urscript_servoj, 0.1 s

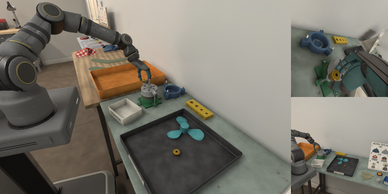R joints -73 59 -53 84 8 50 83, 510 220 108, 0 1 -100, 65 -76 0, 30, tips 12 18 104, 18 61 105, 4 61 105. Torso joints 580. Camera 361 -480 467, 18 82 -55, 97 -23 -3
servoj([-1.2778, 1.0210, -0.9256, 1.4734, 0.1429, 0.8692, 1.4529])
rq_move(159)
set_thumb([0.012, 0.018, 0.104])
set_index([0.018, 0.061, 0.105])
set_middle([0.004, 0.061, 0.105])
set_torso([0.580])

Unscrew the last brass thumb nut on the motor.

servoj([-1.2754, 1.0275, -0.9264, 1.4647, 0.1438, 0.8785, 1.4612])
rq_move(158)
set_index([0.018, 0.060, 0.105])
